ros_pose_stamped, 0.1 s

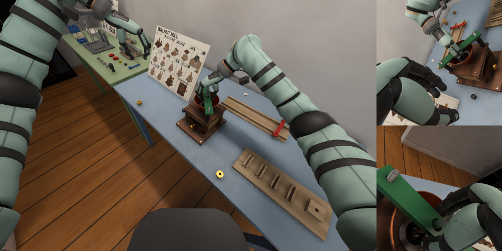R 575 -77 163, 1 0 -100, 0 100 0, 31, tips 11 17 105, 18 60 105, 4 60 105. L 594 163 322, 0 -1 -100, -17 98 -1, 29, tips 13 -19 105, 18 -60 105, 3 -60 105. Base. Head 0 43. Camera 168 0 514, 60 0 -80, 0 -100 0
right_pose: {position: {x: 0.5749, y: -0.0768, z: 0.1633}, orientation: {x: 0.001, y: 1.000, z: -0.001, w: 0.006}}
right_gripper: {position: 0.0308}
right_thumb: {thumb_x: 0.0115, thumb_y: 0.0166, thumb_z: 0.1046}
right_index: {index_x: 0.0176, index_y: 0.0597, index_z: 0.1051}
right_middle: {middle_x: 0.0038, middle_y: 0.0602, middle_z: 0.1049}
left_pose: {position: {x: 0.5944, y: 0.1632, z: 0.3219}, orientation: {x: 0.087, y: -0.996, z: 0.003, w: 0.001}}
left_gripper: {position: 0.0289}
left_thumb: {thumb_x: 0.0129, thumb_y: -0.0186, thumb_z: 0.1048}
left_index: {index_x: 0.0178, index_y: -0.0603, index_z: 0.1053}
left_middle: {middle_x: 0.0032, middle_y: -0.0599, middle_z: 0.1049}
base: {forward: 0.0000, left: 0.0000, turn_left: 0.000}
head: {pan: 0.000, tilt: 0.749}

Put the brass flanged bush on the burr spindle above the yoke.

right_pose: {position: {x: 0.5747, y: -0.0768, z: 0.1635}, orientation: {x: 0.002, y: 1.000, z: -0.001, w: 0.006}}
right_gripper: {position: 0.0406}
right_thumb: {thumb_x: 0.0121, thumb_y: 0.0123, thumb_z: 0.1045}
right_index: {index_x: 0.0176, index_y: 0.0646, index_z: 0.1050}
right_middle: {middle_x: 0.0038, middle_y: 0.0651, middle_z: 0.1049}
left_pose: {position: {x: 0.5941, y: 0.1633, z: 0.3218}, orientation: {x: 0.087, y: -0.996, z: 0.003, w: 0.001}}
left_gripper: {position: 0.0293}
left_thumb: {thumb_x: 0.0128, thumb_y: -0.0187, thumb_z: 0.1048}
left_index: {index_x: 0.0178, index_y: -0.0607, index_z: 0.1053}
left_middle: {middle_x: 0.0032, middle_y: -0.0600, middle_z: 0.1049}
base: {forward: 0.0000, left: 0.0001, turn_left: 0.000}
